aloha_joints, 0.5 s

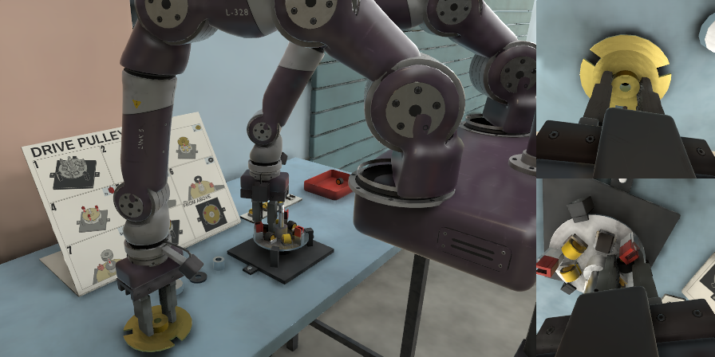R joints -35 49 29 75 0 27 -85, 418 65 904, 0 0 -100, 86 50 0, 20. L joints 32 47 31 92 0 10 -31, 367 378 868, -1 0 -100, 0 -100 0, 34. Torso joints 823. Base. Camera -162 676 1344, 64 -68 -36, -73 -68 0
[0.551, 0.817, 0.549, 1.599, 0.000, 0.182, -0.547, 0.36, -0.617, 0.847, 0.500, 1.317, 0.000, 0.475, -1.480, 0.21, 0.823, 0.000, 0.000, 0.000]

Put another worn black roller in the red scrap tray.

[0.552, 0.811, 0.552, 1.606, 0.002, 0.177, -0.549, 0.00, -0.618, 0.787, 0.497, 1.355, -0.002, 0.497, -1.477, 0.18, 0.824, 0.000, 0.000, 0.000]
